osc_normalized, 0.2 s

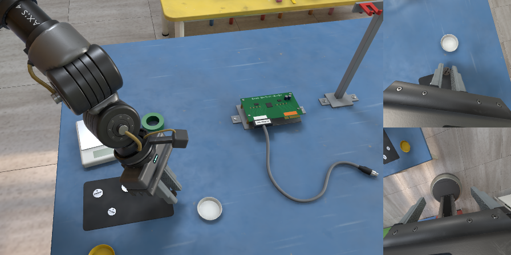R 373 -101 1077, 0 0 -100, 0 -100 0, 110. L 698 177 844, 43 -18 -89, -39 -92 0, 19. Camera 695 -131 1428, 8 62 -78, 99 -11 1

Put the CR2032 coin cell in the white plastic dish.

[0.000, 0.000, 0.000, 0.000, 0.000, 0.000, -1.00, 0.199, -0.072, 0.041, -0.052, -0.130, -0.018, 0.72]
